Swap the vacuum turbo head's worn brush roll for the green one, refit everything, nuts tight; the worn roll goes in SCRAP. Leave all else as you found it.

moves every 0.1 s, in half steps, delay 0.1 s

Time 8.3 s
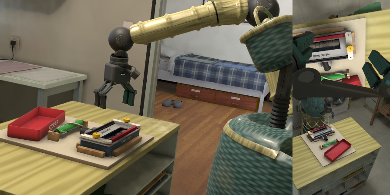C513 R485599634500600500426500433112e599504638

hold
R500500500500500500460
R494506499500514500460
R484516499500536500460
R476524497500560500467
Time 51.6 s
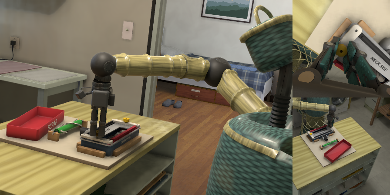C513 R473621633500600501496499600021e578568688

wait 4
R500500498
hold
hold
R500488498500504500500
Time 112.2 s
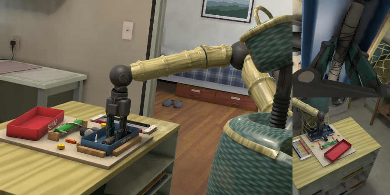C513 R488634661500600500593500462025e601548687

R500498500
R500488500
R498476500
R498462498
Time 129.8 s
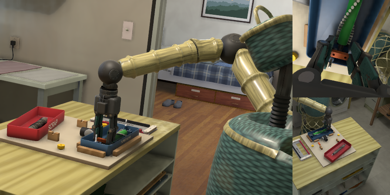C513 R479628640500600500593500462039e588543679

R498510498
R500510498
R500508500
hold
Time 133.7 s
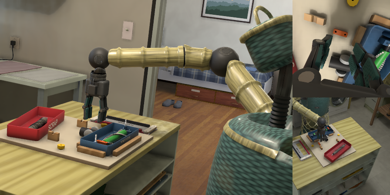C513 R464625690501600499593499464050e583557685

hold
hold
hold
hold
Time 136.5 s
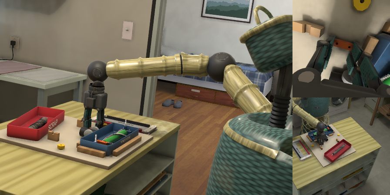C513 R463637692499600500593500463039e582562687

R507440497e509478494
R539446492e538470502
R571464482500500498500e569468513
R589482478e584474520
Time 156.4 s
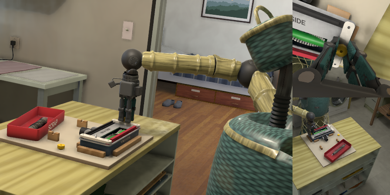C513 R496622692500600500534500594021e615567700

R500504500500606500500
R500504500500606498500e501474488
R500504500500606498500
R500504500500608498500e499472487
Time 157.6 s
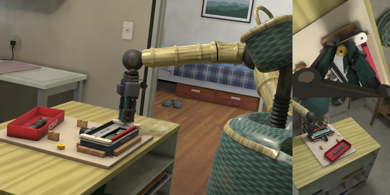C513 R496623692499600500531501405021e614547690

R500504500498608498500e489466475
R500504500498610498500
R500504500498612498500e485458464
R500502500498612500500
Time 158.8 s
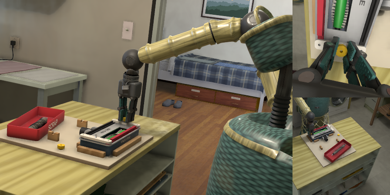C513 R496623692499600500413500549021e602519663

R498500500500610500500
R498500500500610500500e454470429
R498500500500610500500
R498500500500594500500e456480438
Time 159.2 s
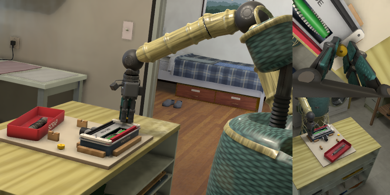C513 R496624692499600500488500599021e594512648

R498500500500550500500
hold
hold
hold
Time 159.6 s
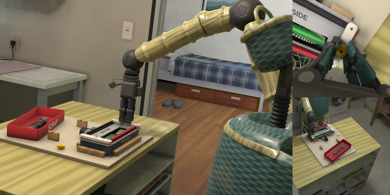C513 R496624692499600500521500598021e588509640

R498500500500498500530
hold
hold
hold
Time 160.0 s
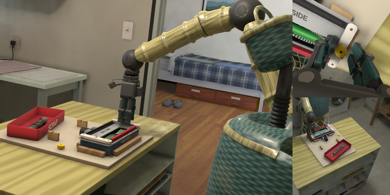C513 R496624692499600500521500598052e588509640

R500498498500482500500
R500500500500440498500e528512541
R500500500500404498500
R502502502500392500500e548530573
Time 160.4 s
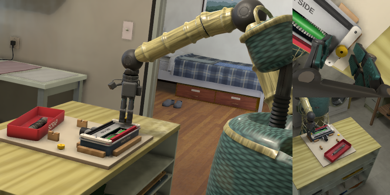C513 R496624692500600500491500600051e590510644

R500500498500390500500
R500498498500388500500e544538573
R500500500498390500500
R500502502498390500500e535544567
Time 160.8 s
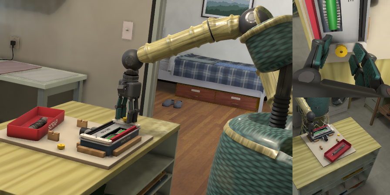C513 R496623692500600500420500560051e600517659

R500502500500390500500
R498500498500388500500e529546557
R498500498500388500500
R500502500500390500500e522548550
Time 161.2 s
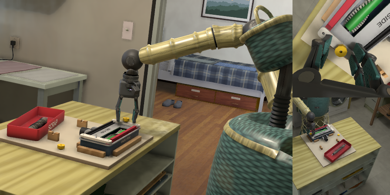C513 R496623692500600500402500480051e607526672

R500500500500392500500
R500498498500390500500e518546543
R500500498500390500500
R500502500500390500500e511546535
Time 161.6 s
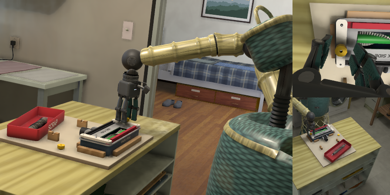C513 R496623692500600500449500414051e611536682

R498500500500390500500
R500500500500394500500e508542530
R500500498500394500500
R500502498498394500500e505538526
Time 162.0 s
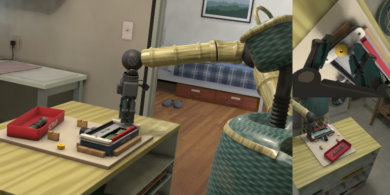C513 R496623692500600500528500404051e614546689

R498500498498394500500
R498500500500394502500e504536521
R500498500500394502500
R500498500500396500500e500536518
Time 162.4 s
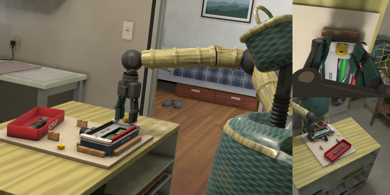C513 R496623692499600500588500453051e615553694

R498500498500394500500
R498502498500394500500e501532515
R500500498500396502500
R500500500500396502500e501530515
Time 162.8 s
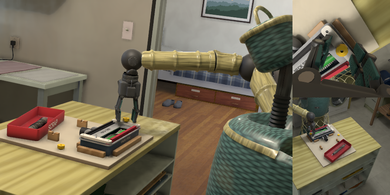C513 R496623692500600500595500531051e615560697

R500498500500394500500
R500500500500394500500e498528512
R498500498500396500500
R498500500500422502500
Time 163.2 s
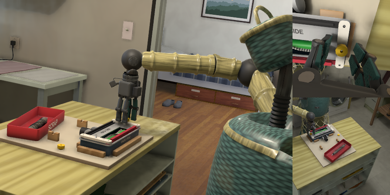C513 R496623692500600500553500585051e615566700

R500498500500466500500e501512504
R500498498500492500500
hold
R500500500500500500460
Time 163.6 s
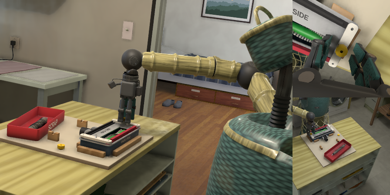C513 R496623692500600500520500598051e615569701

R500500500500500500460
R500500500500502500460
R500500498500502500465
hold
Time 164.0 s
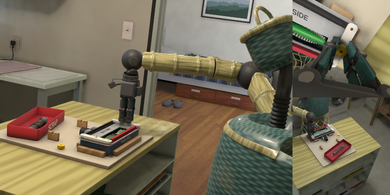C513 R496623692500600500521500598021e615569701

R500500498500526500500
R498500500500570500500e499482494
R498500500500598498500
R500500500500604498500e500474490
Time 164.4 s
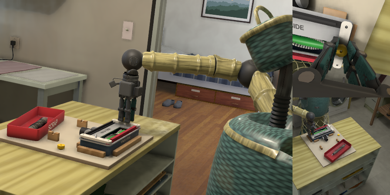C513 R496623692499600500553500585021e615567700

R500500498500604498500
R500500500500606498500e499474487
R500500500500608498500
R500500500500606498500e497470485
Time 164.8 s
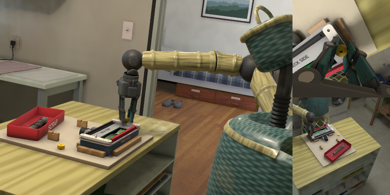C513 R496623692499600500595501532021e615561698

R500500500500604498500
R500500500500604498500e495470483
R500500498500604498500
R500500498498606498500e494466480
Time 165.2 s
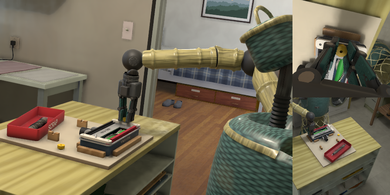C513 R496623692499600500584501445021e615555694

R498500500498606498500e492468480
R500500500498606498500
R500500500498606498500e491464476
R500498500500608498500
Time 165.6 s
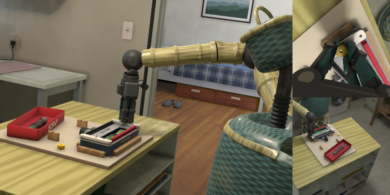C513 R496623692499600500520500402021e614547689

R500498500500610498500e490462471
R498498500500610500500
R500498500500612500500e487458465
R500498500500610500500
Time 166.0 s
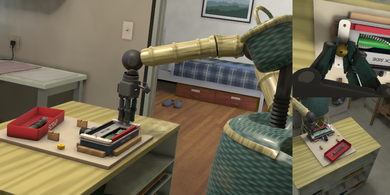C513 R496623692500600500441500419021e612538683

R500498500500612500500e482456459
R498498500500610500500
R500498500500610500500e477456452
R498498500500610500500
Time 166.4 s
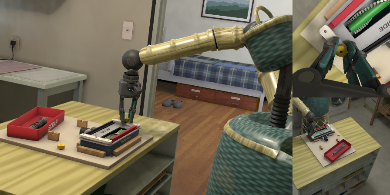C513 R496623692500600500400500491021e608528674

R500498500500610500500e471456445
R498496500500610500500
R498496500500610500500e464460437
R498496498500612500500
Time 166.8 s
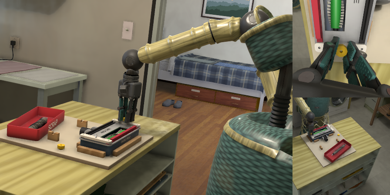C513 R496624692500600499426500567021e602519662

R500498498500610500500e459466432
R500496500500610500500
R498498500500604500500e455476433
R498496500500566498500
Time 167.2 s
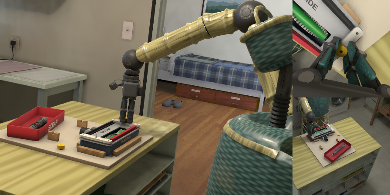C513 R496624692499600500500500600021e593511647

R500498500500526500500
hold
R500498500
hold
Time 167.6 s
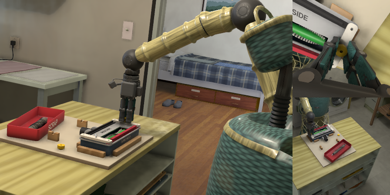C513 R496624692499600500521500598021e589509641

hold
hold
R500498500500500500530
hold
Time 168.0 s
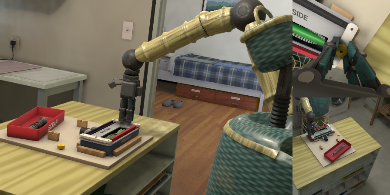C513 R496624692500600500521500598021e589509641

hold
hold
R500500498500478500500
R500500498500436500500e531514545
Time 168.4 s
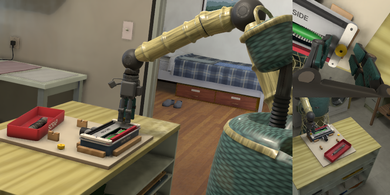C513 R496623692500600500519500598051e589509641

R502500500500404500500
R502502502500392500500e546532573
R500502500500390500500
R498500500500390500500e538540569
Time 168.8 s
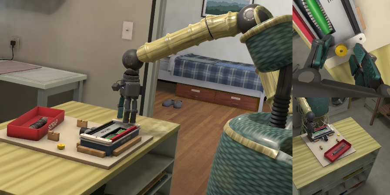C513 R496623692499600500449500586051e597514653

R500500500500390500500
R502502500500388500500e533544564
R500500498500390500500e530546562
R500500500500390500500
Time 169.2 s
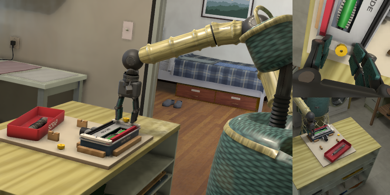C513 R496623692500600500402500520051e605522667

R500500500500390500500e522548550
R498500498500390500500
R500502500500390500500e517548545
R498500500500390500500
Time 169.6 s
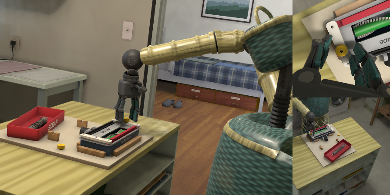C513 R496623692500600500414500449051e610532678

R500500500500390500500e513544537
R500500498500390500500
R500502498500392500500e510544531
R498500498500394500500
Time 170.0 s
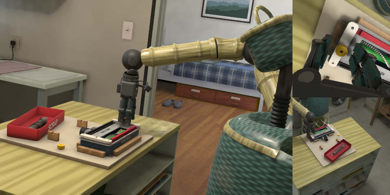C513 R496623692500600500490500401051e613542686

R500500500500392500500e507540526
R500500500500396500500
R500502500498396500500e503538523
R498500500500396500500
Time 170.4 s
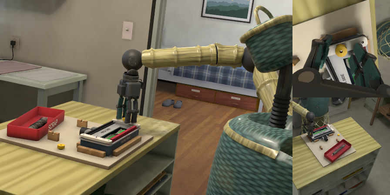C513 R496623692500600500565500424051e615550692

R500500500500396502500e504534519
R500498498500394502500
R500500500500394500500e501534516
R498500498500394500500
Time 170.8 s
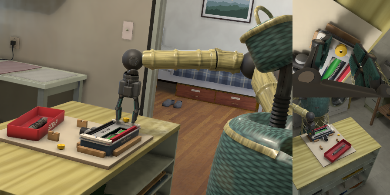C513 R496623692499600500600501493051e615558696

R498500500500394500500e499530514
R500500500500396500500
R500500500500396502500e501528513
R500500498500396502500
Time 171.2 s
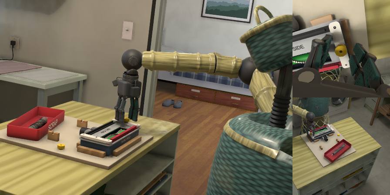C513 R496623693500600500574500567051e615564699

R500500498500398500500e500526510
R498500498500426500500
R498500500500468500500
hold
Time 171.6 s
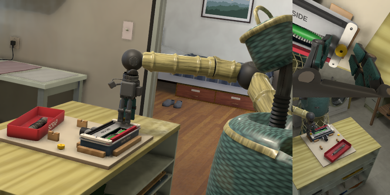C513 R496623692499600500521500598051e615569701

hold
R500500500500502500460
R500500500500502500460
R500500498500500500460
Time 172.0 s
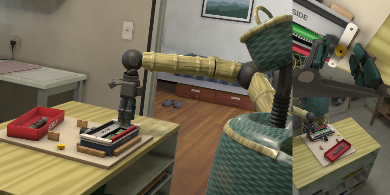C513 R496623693500600500521500598045e615569701

R500500498500500500465
hold
hold
hold
R498500500500532500500
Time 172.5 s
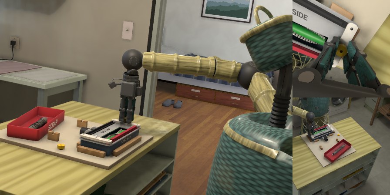C513 R496623692499600500521500598021e615569701

R498500500500574500500e499486494
R500500500500598498500
R500500500500606498500e500476490
R500500500500606498500
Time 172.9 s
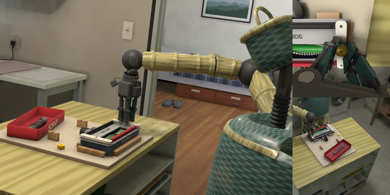C513 R496623692499600500569500572021e615566700

R500500500500606498500e499472487
R500500500500604498500
R500500500500606498500e499472487
R500500500500606498500
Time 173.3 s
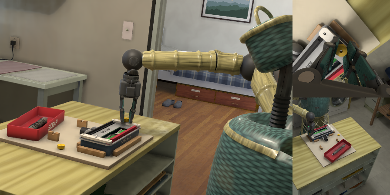C513 R496623692499600500599501510021e616560697

R500500500500606498500e495470483
R500500500498606498500
R500500498498604498500e494468480
R500500498500606498500
